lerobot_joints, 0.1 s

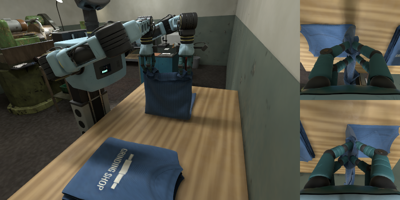R joints 108 -8 -81 96 109 -94 7, 265 130 277, 0 -1 -100, -16 99 -1, 0, tips 18 1 129, 19 17 129, -19 6 127, -19 -10 127. L joints 116 43 -100 101 -71 93 -24, 460 161 279, 0 0 -100, 16 -99 0, 1, tips 18 11 131, 19 -6 131, -19 2 127, -19 20 129. Torso joints 694. Base. Camera 696 -574 536, -46 75 -47, 87 50 -6
{"right_j1.pos": 108.3, "right_j2.pos": -8.3, "right_j3.pos": -81.5, "right_j4.pos": 96.3, "right_j5.pos": 108.5, "right_j6.pos": -93.7, "right_j7.pos": 7.1, "right_grip.pos": 0, "right_thumb_x.pos": 18.4, "right_thumb_y.pos": 0.6, "right_thumb_z.pos": 129.0, "right_index_x.pos": 18.6, "right_index_y.pos": 16.9, "right_index_z.pos": 129.5, "right_middle_x.pos": -18.6, "right_middle_y.pos": 5.9, "right_middle_z.pos": 127.2, "right_ring_x.pos": -18.6, "right_ring_y.pos": -10.0, "right_ring_z.pos": 127.3, "left_j1.pos": 115.6, "left_j2.pos": 42.5, "left_j3.pos": -100.4, "left_j4.pos": 101.2, "left_j5.pos": -70.5, "left_j6.pos": 93.1, "left_j7.pos": -23.5, "left_grip.pos": 1, "left_thumb_x.pos": 18.2, "left_thumb_y.pos": 11.1, "left_thumb_z.pos": 130.6, "left_index_x.pos": 18.6, "left_index_y.pos": -5.7, "left_index_z.pos": 130.8, "left_middle_x.pos": -18.6, "left_middle_y.pos": 2.1, "left_middle_z.pos": 126.9, "left_ring_x.pos": -18.6, "left_ring_y.pos": 20.4, "left_ring_z.pos": 129.1, "t1.pos": 694.2, "forward.pos": 0.0, "left.pos": 0.0, "turn_left.pos": 0.0}

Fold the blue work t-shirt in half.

{"right_j1.pos": 108.4, "right_j2.pos": -8.6, "right_j3.pos": -81.4, "right_j4.pos": 96.1, "right_j5.pos": 108.4, "right_j6.pos": -93.5, "right_j7.pos": 7.2, "right_grip.pos": 0, "right_thumb_x.pos": 18.4, "right_thumb_y.pos": 18.4, "right_thumb_z.pos": 117.6, "right_index_x.pos": 18.6, "right_index_y.pos": -11.9, "right_index_z.pos": 114.4, "right_middle_x.pos": -18.6, "right_middle_y.pos": -15.1, "right_middle_z.pos": 113.3, "right_ring_x.pos": -18.6, "right_ring_y.pos": 12.1, "right_ring_z.pos": 114.4, "left_j1.pos": 115.6, "left_j2.pos": 42.8, "left_j3.pos": -100.5, "left_j4.pos": 101.4, "left_j5.pos": -70.6, "left_j6.pos": 93.3, "left_j7.pos": -23.6, "left_grip.pos": 0, "left_thumb_x.pos": 18.2, "left_thumb_y.pos": -10.8, "left_thumb_z.pos": 118.6, "left_index_x.pos": 18.6, "left_index_y.pos": 25.6, "left_index_z.pos": 109.1, "left_middle_x.pos": -18.6, "left_middle_y.pos": 23.4, "left_middle_z.pos": 111.5, "left_ring_x.pos": -18.6, "left_ring_y.pos": -3.5, "left_ring_z.pos": 118.4, "t1.pos": 694.2, "forward.pos": 0.0, "left.pos": -0.2, "turn_left.pos": 0.0}
